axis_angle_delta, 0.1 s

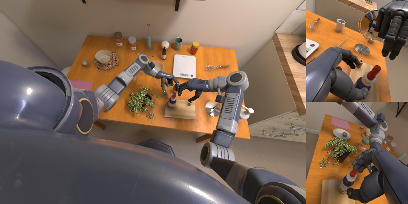R 423 -24 197, -24 23 -94, 19 96 19, 44, tips 15 17 124, 23 76 126, 6 76 125, -10 40 66, -21 39 59. L 462 57 134, -60 -58 -56, -70 72 0, 55, tips 16 -13 125, 23 -83 125, 6 -82 125, -10 -40 65, -21 -39 59. Base. Head 22 66. Camera 89 23 782, 38 15 -91, 38 -93 0

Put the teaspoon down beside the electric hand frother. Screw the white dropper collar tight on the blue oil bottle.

right position: 0.3 1.8 -0.5; rotation: -0.16 -0.37 0.91 15.4; gripper: 4.2; thumb: 0.0 0.1 0.0; index: 0.0 -0.1 0.0; middle: 0.0 -0.1 0.0; ring: 0.0 0.1 -0.1; little: 0.1 0.0 0.0
left position: -0.7 -0.7 -2.1; rotation: 0.44 -0.89 0.08 0.3; gripper: 5.7; thumb: 0.0 0.2 0.0; index: 0.0 0.0 0.0; middle: 0.0 -0.1 0.0; ring: 0.0 0.0 0.1; little: 0.0 0.0 0.1
base: 0.0 0.0 0.0
head: -0.1 -0.1
